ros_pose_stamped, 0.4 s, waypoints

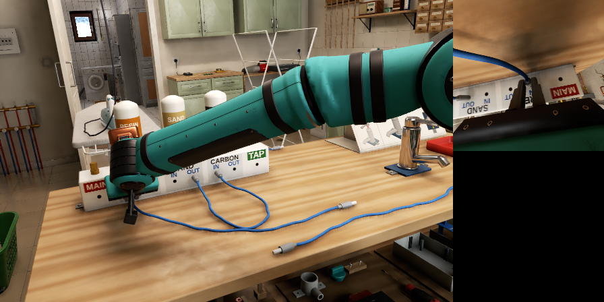R 614 721 44, 75 22 -62, -28 96 0, 13. Base. Camera -196 543 398, 95 -8 -30, -10 -99 -6
pose: {position: {x: 0.6143, y: 0.7209, z: 0.0440}, orientation: {x: -0.126, y: 0.892, z: 0.062, w: 0.430}}
gripper: {position: 0.0131}
base: {forward: 0.0000, left: 0.0000, turn_left: 0.000}

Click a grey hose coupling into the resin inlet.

pose: {position: {x: 0.6264, y: 0.7252, z: 0.0443}, orientation: {x: -0.126, y: 0.892, z: 0.062, w: 0.430}}
gripper: {position: 0.0000}
base: {forward: 0.0001, left: -0.0004, turn_left: 0.000}
